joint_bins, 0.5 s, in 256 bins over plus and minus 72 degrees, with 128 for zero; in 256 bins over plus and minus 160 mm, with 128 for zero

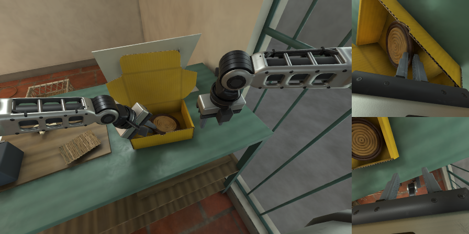R joints 86 53 -97 122 73 -80 71, 395 -189 954, 17 0 -99, 0 -100 0, 50. L joints 80 28 -110 94 73 -33 -81, 478 2 871, 25 -50 -83, -35 75 -56, 11. Torso joints 460. Base. Head -12 49. Camera 117 -16 1331, 65 -14 -75, -21 -98 0

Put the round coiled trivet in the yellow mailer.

128 128 128 128 128 128 128 116 128 127 128 127 129 127 127 21 128 128 128 128 128 128
